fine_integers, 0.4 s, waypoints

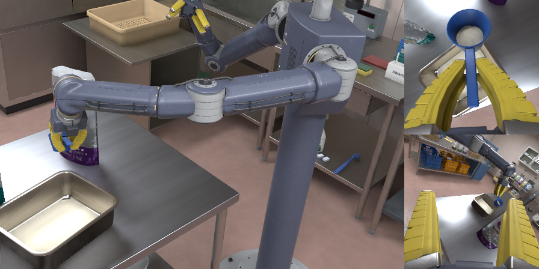R 410 -252 470, 15 98 -15, 91 -7 41, 110. L 830 225 275, 13 -37 -92, -97 -26 -3, 14. Camera 713 1539 1163, -18 -82 -54, -98 17 7
41013,-25163,46998,-12050,-15952,-15114,11012,83030,22451,27468,22777,-17605,4950,1371

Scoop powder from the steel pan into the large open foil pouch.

41001,-25181,46998,-12049,-15949,-15118,11014,82263,15903,34009,22375,-15684,4946,14
